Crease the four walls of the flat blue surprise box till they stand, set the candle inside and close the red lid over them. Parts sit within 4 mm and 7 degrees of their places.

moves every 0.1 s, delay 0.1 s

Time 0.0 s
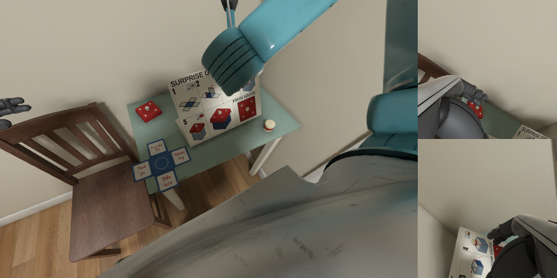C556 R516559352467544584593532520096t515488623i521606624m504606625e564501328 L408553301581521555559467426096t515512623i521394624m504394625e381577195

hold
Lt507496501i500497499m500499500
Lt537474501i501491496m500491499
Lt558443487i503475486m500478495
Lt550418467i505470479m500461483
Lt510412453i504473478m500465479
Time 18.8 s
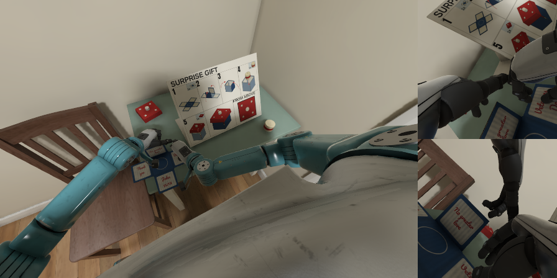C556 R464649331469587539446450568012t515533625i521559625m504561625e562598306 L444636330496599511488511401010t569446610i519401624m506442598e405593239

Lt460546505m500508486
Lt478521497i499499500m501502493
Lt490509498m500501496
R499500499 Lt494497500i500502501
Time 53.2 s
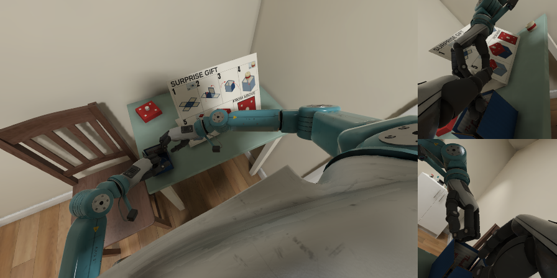C556 R461630325446583485417444493012t515533624i521561625m504560625e572583319 L447639305512596527461529413000t564404580i522438593m505437598e432612202

Rt500468501i496533501m501482469
Rt500463499i495536497m501486460
Rt501470496i496525495m501496469
Rm501500483
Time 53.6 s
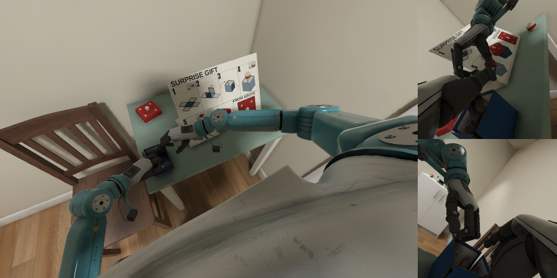C556 R461630325446583485417444493057t515499626i517599626m505542588e572583319 L447639305512596527461529413000t564404580i522438593m505437598e432612202

hold
Rm500500495
hold
Rm500501498
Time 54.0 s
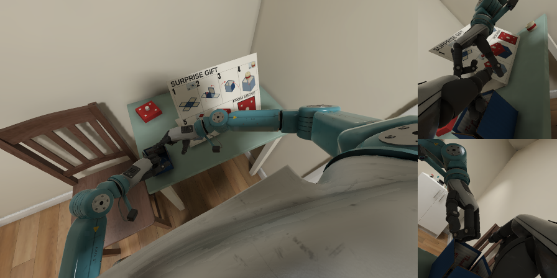C556 R461630325446583485417444493069t516488623i516601625m506543576e572583319 L447639305512596527461529413000t564404580i522438593m505437598e432612202

hold
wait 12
R510501504499504499500t499510502i499498500 L498498499
R521501508498509497500t499511502i499492500 L497496498501500499500
R532502512498514495500t500510501i500490500 L496495497502500499500
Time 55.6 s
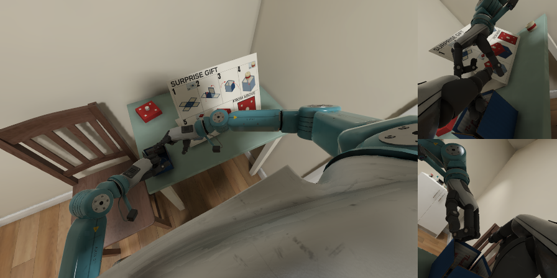C556 R464631326446583487416445497063t515492624i515598626m506544575e577581319 L447639305512596527461529413000t564404580i522438593m505437598e431611201

R537502515498516494500t500506500 L494496497503501499500
R542503517497517494500t500505500i500499499 L493496496503501499500
R546503518497517494500t500504500i500498500 L492496495502501499500
R549503518497517494500t500514500i500488500m500500497 L493496495502500498500
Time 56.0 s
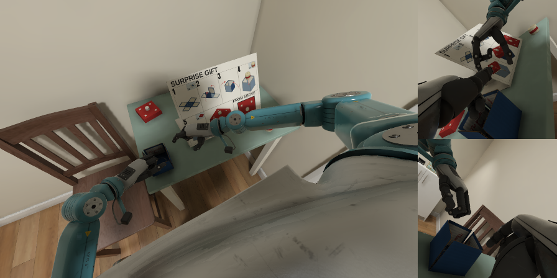C556 R480632332451587495414453519051t515501624i515591625m506544575e590569319 L444637303514594530460533414000t564404580i522438593m505437598e428611199

R550503519497517493500t500504500i500496500m500500499 L492496496503500499500e489497493
R549504520496517493500t500499500i500503500 L491496496503501499500e488496493
R549504521497517493500m500500501 L491495496502501499500
R550505520497517494500m500500501 L491496495502501499500
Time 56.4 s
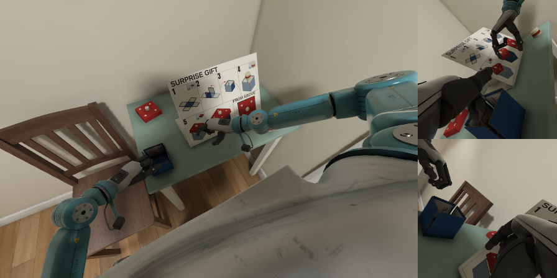C556 R501633341459591502418462542044t515506624i515587626m506544573e600557316 L441635302516593534460537416000t564404580i522438593m505437598e425609196

R551505520497518494500 L492496495503501499500
R550505520497518493500e517479489 L491496495503500498500
R549504520497517493500 L491496495502500498500
R549504521497517493500 L491497495502501499500
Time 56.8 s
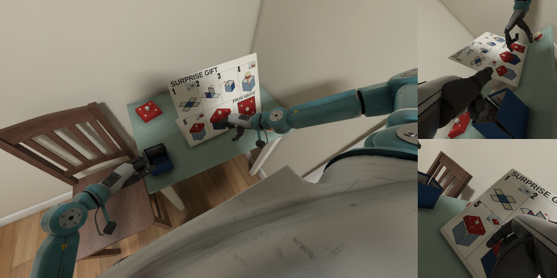C556 R523635349469595508428472564047t515504624i515590626m506544574e608549311 L437633300518591537461541418000t564404580i522438593m505437598e421608193

R550505520497517493500 L492496495502501499500
R550505520497517493500 L492496495502500499500
R550505521497517493500 L492496496503500499500
R548505521497518493500 L492497496503501499500
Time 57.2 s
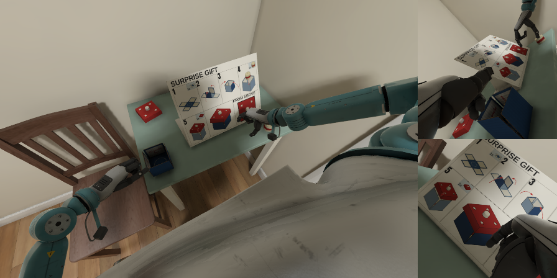C556 R544637358480598509444481581047t515504624i515590626m506544574e613545306 L434631298520590540461544419000t564404580i522438593m505437598e419606190

R547505519497518493500 L492497495502501499500
R544504518497517493500 L493497496502501499500
R539504517498516494500 L494498497503500499500
R533503514498515494500 L494498497502500499500
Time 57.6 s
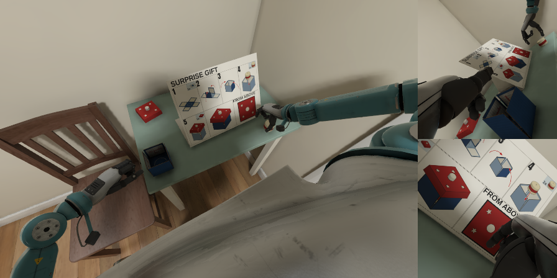C556 R564639365492599508465490593047t515504624i515590626m506544574e614543303 L431630296522588543460548422000t564404580i522438593m505437598e417605188

R526503511498512495500 L496499497501500499500
R514501506 L498499499501501499500
R505500503500502499500
hold
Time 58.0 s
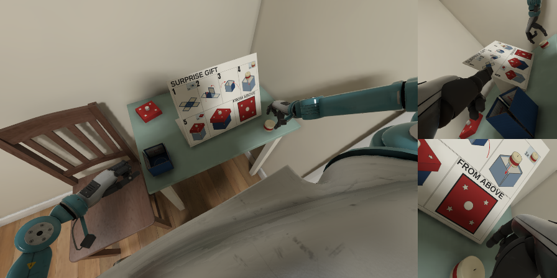C556 R573640369498600507477493597047t515504624i515590626m506544574e614543303 L429629296523587544461550423000t564404580i522438593m505437598e416604187

R499500500
hold
R500503500
R500507500
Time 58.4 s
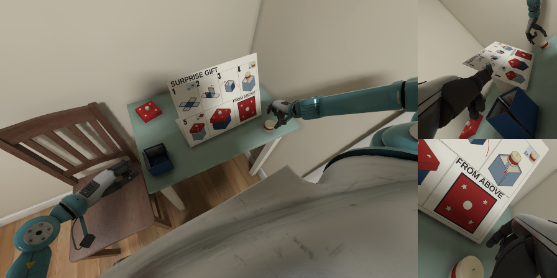C556 R573640369498600507478493597047t515504624i515590626m506544574e614543304 L429629296523587544460550423000t564404580i522438593m505437598e416605187

R500512501t500501500
R500515501t500505500i500496500m500500499
R500515500t500502500i500499500m500500501
R501513500t500504500i500496500m500500501
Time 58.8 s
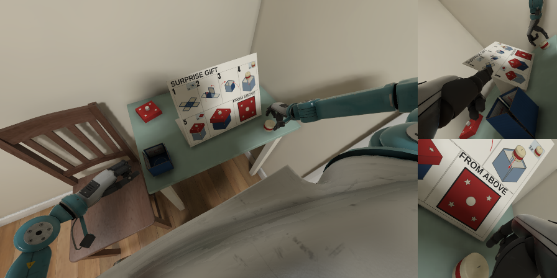C556 R573645369498600507478493597044t515507624i515588626m506544574e612546306 L429629296523587544460550423000t564404580i522438593m505437598e416605187

R500510500t500508500i500492500
R500506500t500511500i500489500
R500503500t500511500i500489500m500500499
Rt500509500i500490500
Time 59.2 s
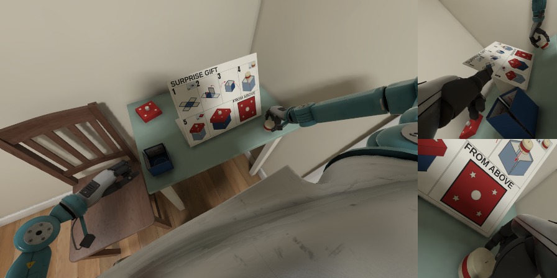C556 R574649369498600507478493597031t515515625i515579626m506544575e611547307 L429629296523587544460550423000t564404580i522438593m505437598e416605187

Rt500499500i500499500
Rt500501499i500495499
Rt500507499i501490498m500500497
Rt500512498i501487497
R500498500t501512498i501489498m500500497
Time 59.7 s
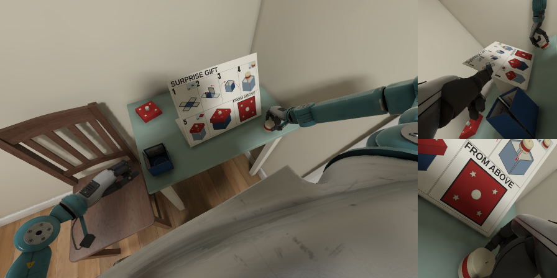C556 R574649369498600507478493597027t515517624i515574625m506544572e611547307 L429629296523587544460550423000t564404580i522438593m505437598e416605187

R500496500t501515498i501487498m500500497
R500491500m500500497
R498487499t501514498m500500497
R488485496500497500500m500500497
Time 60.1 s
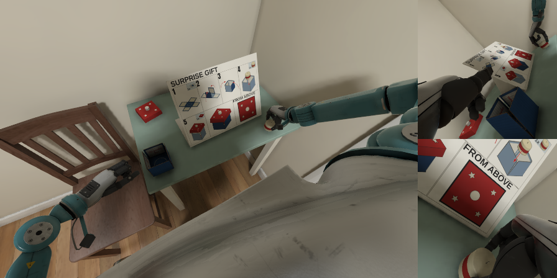C556 R574646369498600507478493597026t515518624i515574625m506544569e612545306 L429629296523587544460550423000t564404580i522438593m505437598e416605187

R477485492500494500500t501514497i502486497m500500497
R466486487500491500500
R459487484500490500500t501514498m500500497
R454487482500489500500
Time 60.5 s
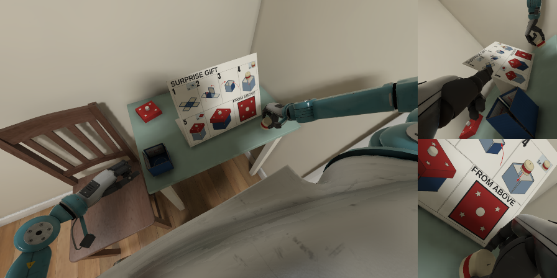C556 R563640365498600507469493595025t515518624i515574625m506544565e613544306 L429629296523587544460550423000t564404580i522438593m505437598e416605187

R451487481500489500500e492502511
R450488481500489500500m500501499e489502514
R449487482500489500500
R450489480499489500500
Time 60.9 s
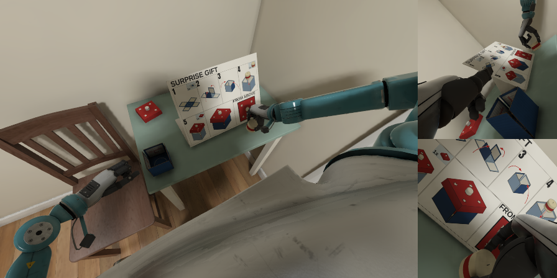C556 R542635358497600507454493589026t515518624i515573625m506544563e608546311 L429629296523587544460550423000t564404580i522438593m505437598e416605187

R450489480499488501500
R450489480500488501500
R449490481500489500500e474506523
R449490481500489500500e468505525
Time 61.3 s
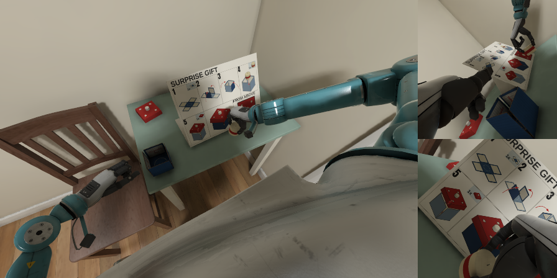C556 R521630350496600506440493580026t515518624i515573625m506545563e600549319 L429629296523587544460550423000t564404580i522438593m505437598e416605187

R449490481500489500500
R450491480500489500500
R449491481500489501500
R449492481500489501500e458504519
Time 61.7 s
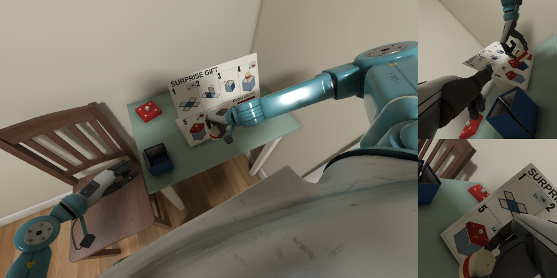C556 R499626342495600505428493569026t515518624i515573625m506545563e585551329 L429629296523587544460550423000t564404580i522438593m505437598e416605187

R449492481500489500500e455501518
R449493480500489500500e453501515
R449494480500489500500e452502512
R449495480500488500500e452502508
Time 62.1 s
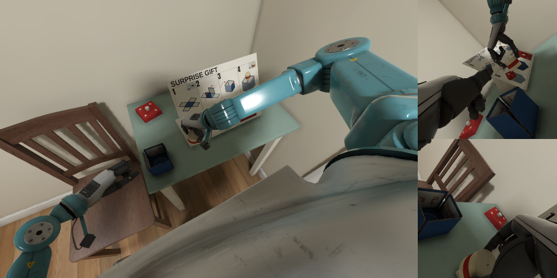C556 R478624334494600504418493557026t515518624i515573625m506545563e565552336 L429629296523587544460550423000t564404580i522438593m505437598e416605187

R449496481500488500500e452501505
R451497481500489501500e454500502
R455499482500490501500e457500499
R462500485500491501500
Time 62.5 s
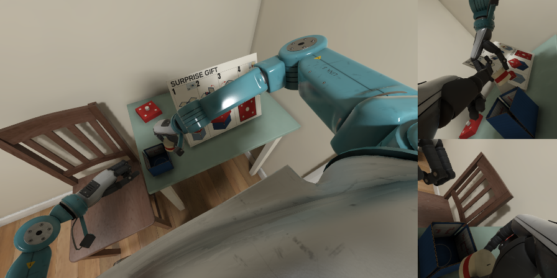C556 R457622326494600503410493542026t515518624i515573625m506545563e545552337 L429629296523587544460550423000t564404580i522438593m505437598e416604187

R470501489500493500500
R483501494500496500500
R494500498
hold
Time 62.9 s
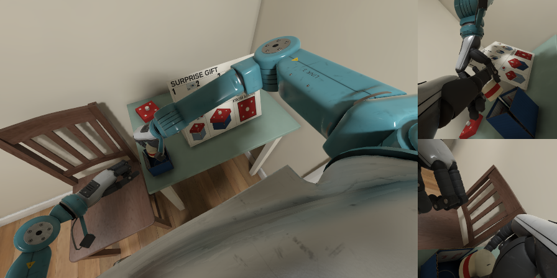C556 R446623322494600503406493535026t515518624i515573625m506545563e538552336 L429629296523587544460550423000t564404580i522438593m505437598e416605187

hold
R500505499
R499510498
R500516498
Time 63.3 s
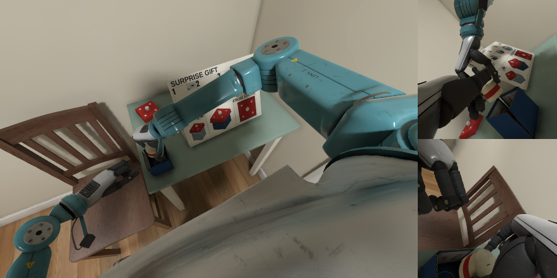C556 R446624322494600503406493535026t515518624i515573625m506545563e537554335 L429629296523587544460550423000t564404580i522438593m505437598e416605187

R500521499
R500526500
R500529500e497517494
R500530500e496516494
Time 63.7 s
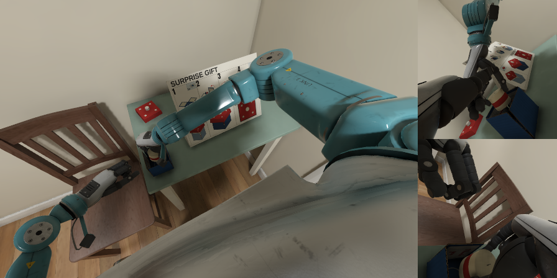C556 R446633321494600502406493535026t515518624i515573625m506545563e536561333 L429629296523587544460550423000t564404580i522438593m505437598e416604187

R500528500
R500524500
R500519499
R500513500
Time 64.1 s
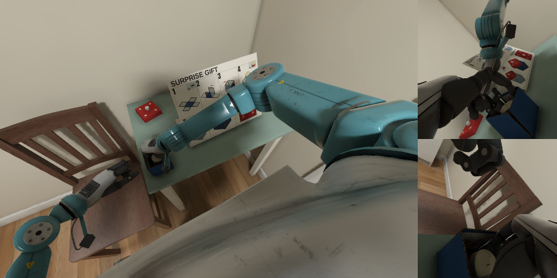C556 R446644321494600502406493535026t515518624i515573625m506545563e535567331 L429629296523587544460550423000t564404580i522438593m505437598e416604187

R500509501t501511498i501490498
R500506500t500504500i500497500
Rt500499500i500501500
Rt500498500i500501500
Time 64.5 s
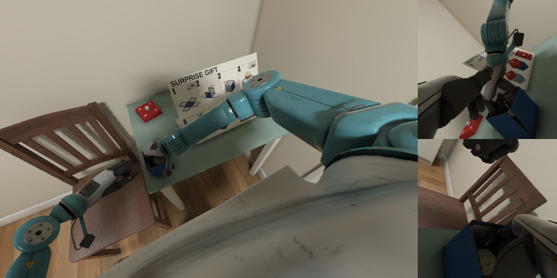C556 R446648321494600503406493535027t515518625i515575625m506545563e535569330 L429629296523587544460550423000t564404580i522438593m505437598e416604187

Rt500498500i500501500
Rt500498500i500502500
Rt500496500i500505500m500500502
Rm500499506
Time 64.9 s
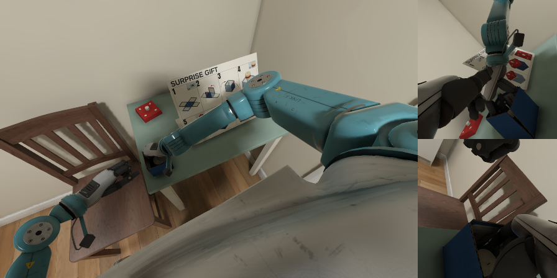C556 R446648321494600503406493535031t515515625i515577625m506545563e535569330 L429629296523587544460550423000t564404580i522438593m505437598e416604187

Rt500498500
Rm500500506
R500499500m500500506
R500497500
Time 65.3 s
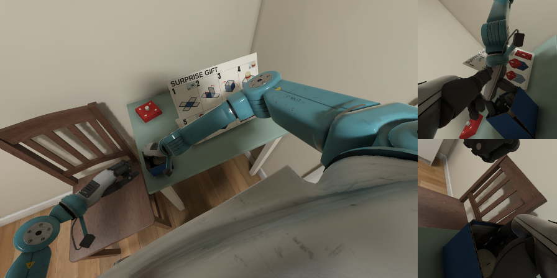C556 R446648321494600503406493535035t515512625i515581625m506544570e535569330 L429629296523587544460550423000t564404580i522438593m505437598e416604187

R500492500m500500503
R500485500
R500477500
R501470500e502478509
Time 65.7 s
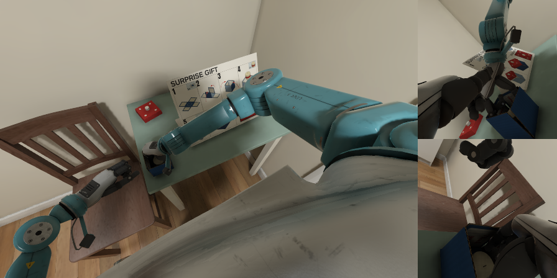C556 R446643321494600503406493535035t515512625i515581625m506544574e536566331 L429629296523587544460550423000t564404580i522438593m505437598e416604187

R500465500
R500463500
R500471500
R500485500
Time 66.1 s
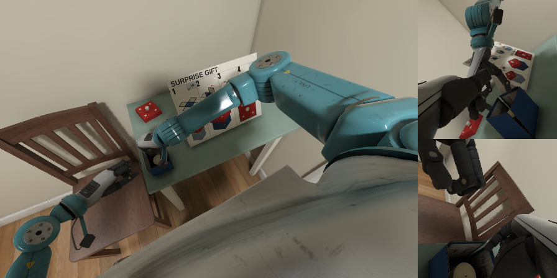C556 R446629321493600503406493535035t515512625i515581625m506544574e537556335 L429629296523587544460550423000t564404580i522438593m505437598e416604187

hold
hold
hold
B500501503
B502503513
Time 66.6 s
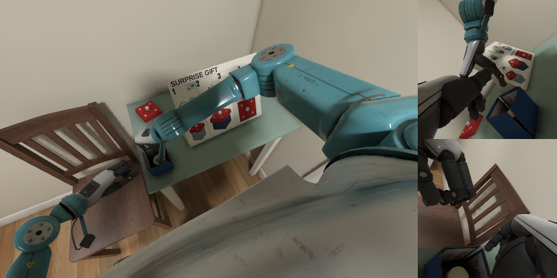C556 R446627321494600503406493535035t515512625i515581625m506544574e537556335 L429629296523587544460550423000t564404580i522438593m505437598e416604187

B503506528
B505509542
B506512554
B507514563
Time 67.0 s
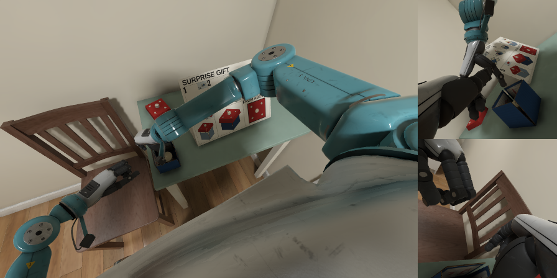C556 R446627321494600503406493535035t515512625i515581625m506544574e533556336 L429629296523587544460550423000t564404580i522438593m505437598e416604185

B507515569
B508515571
B508515571
B507515568
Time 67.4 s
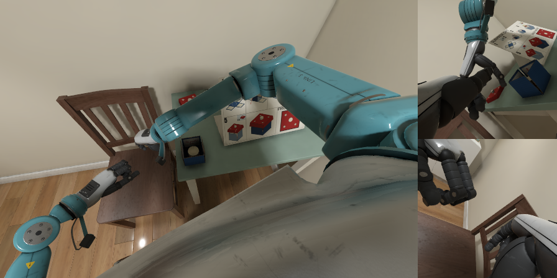C556 R446627321494600503406493535035t515512625i515581625m506544574e533556336 L429629296523587544460550423000t564404580i522438593m505437598e416604185

B506514562
L500500499 B505511552
B504508540
B503505526
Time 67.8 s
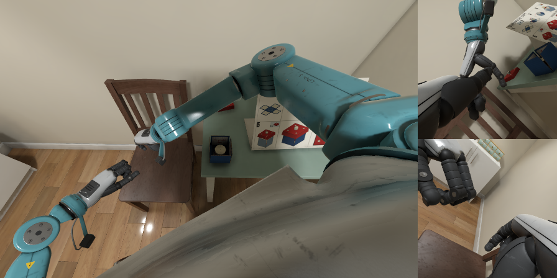C556 R446627321494600503406493535035t515512625i515581625m506544574e536556336 L429629296523586544460550423000t564404580i522438593m505437598e417604186

B502503512
hold
hold
hold
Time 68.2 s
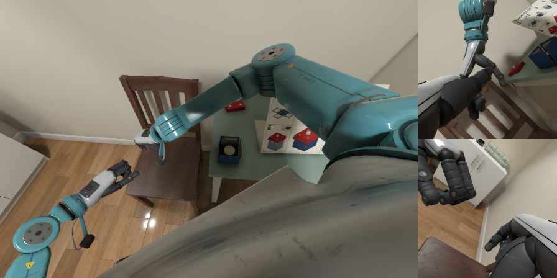C556 R446627321494600503406493535035t515512625i515581625m506544574e537556335 L429629296523587544460550423000t564404580i522438593m505437598e416604187

hold
hold
R505501505500505501500t500504500i500496500
R511501510500510503500t500503500i500497500 L500499500
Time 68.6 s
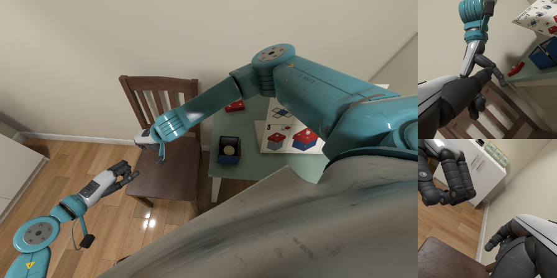C556 R446627321493600503407493535035t515513625i515581625m506544574e538556335 L429629296523587544460550423000t564404580i522438593m505437598e416604187

R516502515499514504500t500508499i500493499m500500498 L500498500
R518502518499517505500t500503500i500498500m500500501 L500498500
R520503521499519505500t500504500i500495500m500499500 L500498500
R523504523500519505500t500499500i500501500m500500501e523510498 L500497500
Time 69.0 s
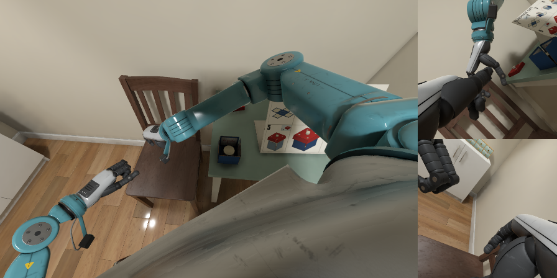C556 R453628328488599503417488555026t515518624i515575625m506544574e547562334 L429628296523587544460550423000t564404580i522438593m505437598e416604187

R525504525500519505500i500501500 L500497500
R526504526499518505500 L500497500
R527504527499518505500 L500497500
R528504527500519505500 L500497500
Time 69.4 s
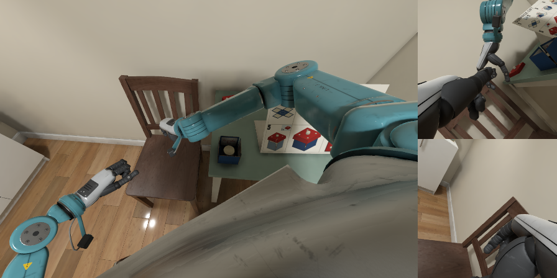C556 R463629339482598506436483575027t515518624i515576625m506544574e558565333 L429627296523587544460550423000t564404580i522438593m505437598e416604187

R528504528500519505500e520504495 L500497500
R528504529500519505500e519502496 L500497500
R528504529499519505500e518502496 L500496500
R529504529499519505500e517503495 L500496500
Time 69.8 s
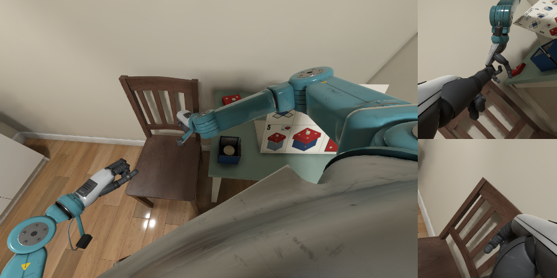C556 R475631351477597512460480590027t515518624i515576625m506544574e566567331 L429626296523587544460550423000t564404580i522438593m505437598e415604187

R529504529500519505500e516502495 L500497500
R529504529500519505500 L500497500
R529504530499519505500 L500497500
R529504530499519505500 L500496501
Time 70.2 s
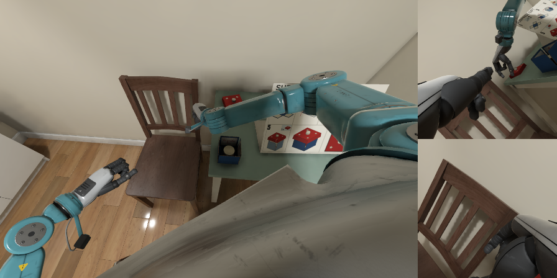C556 R487632363474595517488479597027t515518624i515576625m506544574e573568328 L429624295523587544460550423000t564404580i522438593m505437598e415604187

R529505529500519505500 L500497500
R529505529500519505500e507499498 L500497500
R529504529499519505500 L500497500
R529503529499519505500 L500497500
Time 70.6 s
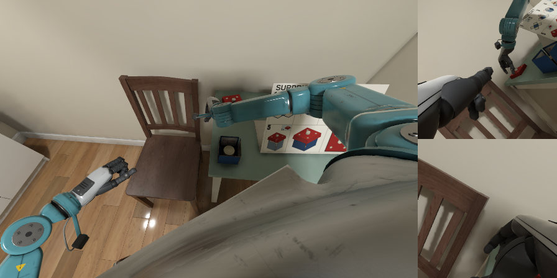C556 R499634376472593524517480597027t515518624i515576625m506544574e576568327 L429623296523587544460550423000t564404580i522438593m505437598e415604187

R529504529499519505500 L500497500
R528504528500519504500 L500497500
R527504528500519504500 L500496500
R526504527499519505500e496500501 L500496500
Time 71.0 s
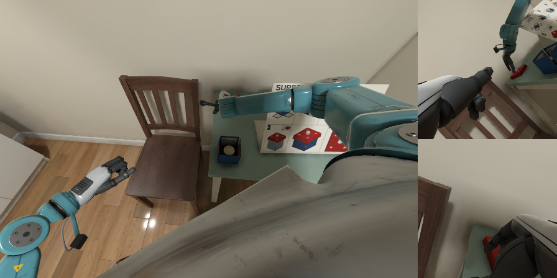C556 R512636388473591530544483588027t515518624i515576625m506544574e576569326 L429622296523587544460550423000t564404580i522438593m505437598e414604187

R526504527499519505500e495499502 L500497500
R525503526500518505500e493501502 L500497500
R524503524500519505500e492503502 L500497500
R523503523500519505500e489503502 L500497500
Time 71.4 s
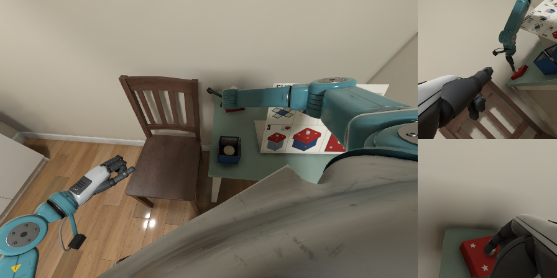C556 R523637399475590536567489573027t515518624i515576625m506544574e574570327 L429620296523587544460550423000t564404580i522438593m505437598e414604187

R521503522499519505500 L500498500
R518502519499518505500 L500498500
R515502516500516504500 L500499500
R512501512500512503500 L500499500
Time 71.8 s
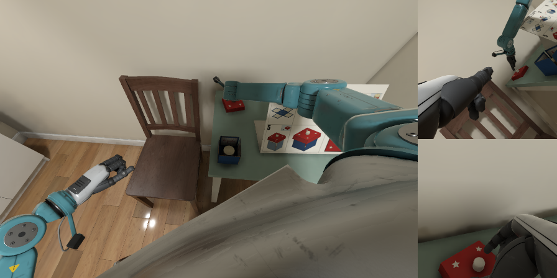C556 R531639408479589541585496553027t515518624i515576625m506544574e568571328 L429619296523587544460550423000t564404580i522438593m505437598e414604188

R506500507500507501500
hold
R500500500
hold
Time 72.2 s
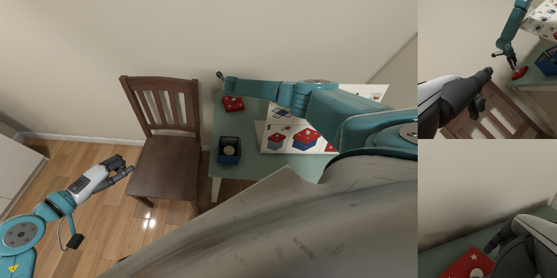C556 R534639411481588543589497545027t515518624i515576625m506544574e566571329 L429619296523587544460550423000t564404580i522438593m505437598e414604188

hold
hold
R498505501
R497511502t500502500i500498500
R498514502t500503500i500497500
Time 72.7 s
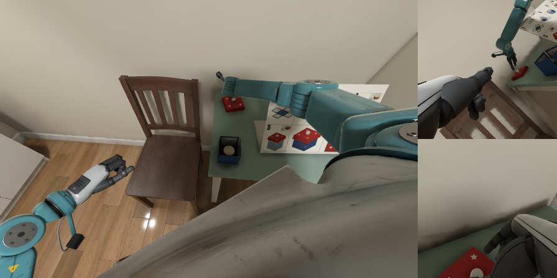C556 R533640411481588543589497545027t515518624i515576625m506544574e564573328 L429619296523587544460550423000t564404580i522438593m505437598e414604188

R499514501t500502500i500499500
R500513500i500499500
R500511500t500504500i500495500m500500499
R500507500t500501500i500498500m500500501
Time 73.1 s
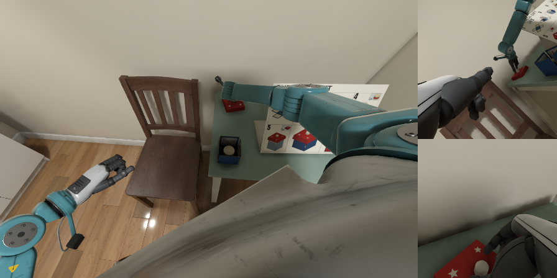C556 R533646411481588543589497545024t515520624i515574625m506544574e561575328 L429619296523587544460550423000t564404580i522438593m505437598e414604188

R500503500t500506500i500494500
Rt500510500i500490500m500500501
Rt499511500i500489500
Rt499511500
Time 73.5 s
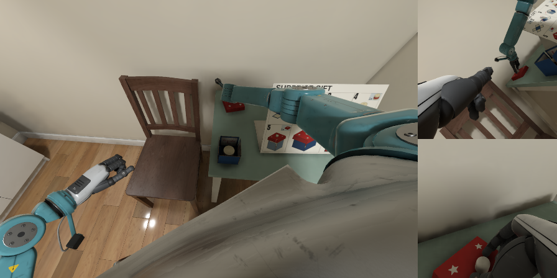C556 R533647411482588543589497545011t515528624i515565626m506543575e560575327 L429619296523587544460550423000t564404580i522438593m505437598e414604188

Rt500501500i500497500
Rt501502498i501495498m500500499
Rt501507497i502489496m500500497
R500498500t501512496i502487495
